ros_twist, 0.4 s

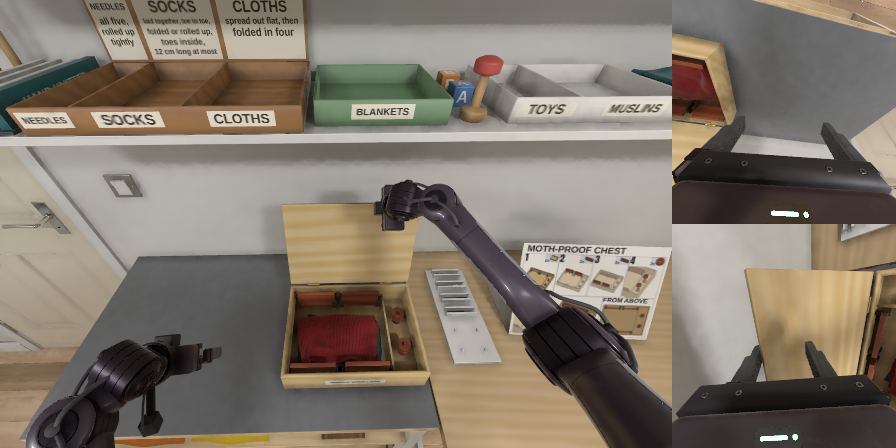R 747 -140 1151, 69 2 -72, -72 -1 -69, 60. L 395 316 1045, 46 6 -88, -13 99 0, 110. Base. Head 0 42. Camera 139 0 1660, 74 0 -67, 0 -100 0

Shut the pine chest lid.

right_twist: {linear: {x: 0.010, y: 0.001, z: -0.010}, angular: {x: 0.00, y: 0.00, z: 0.00}}
right_gripper: {position: 0.060}
left_twist: {linear: {x: 0.000, y: 0.000, z: 0.000}, angular: {x: 0.00, y: 0.00, z: 0.00}}
left_gripper: {position: 0.110}
cmd_vel: {linear: {x: 0.000, y: 0.000}, angular: {z: 0.000}}
head: {pan: 0.00, tilt: 0.00}
